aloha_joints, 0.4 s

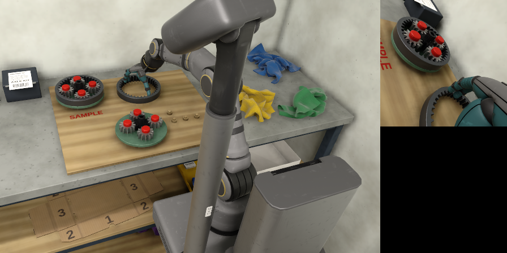R joints -8 20 1 87 14 39 -24, 569 122 102, -3 -1 -100, 91 42 -3, 81, tips 13 -24 95, 18 99 98, 3 101 99. Torso joints 447. Base. Camera -464 419 814, 69 -35 -63, -38 -92 10
[-0.147, 0.351, 0.012, 1.521, 0.253, 0.687, -0.426, 1.00, 0.013, -0.024, 0.095, 0.018, 0.099, 0.098, 0.003, 0.101, 0.099, 0.447, 0.000, 0.000, 0.000]

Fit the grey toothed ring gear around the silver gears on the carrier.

[-0.105, 0.791, -0.032, 0.909, 0.232, 0.876, -0.370, 1.00, 0.013, -0.021, 0.097, 0.018, 0.097, 0.100, 0.003, 0.098, 0.101, 0.447, 0.000, 0.000, 0.000]
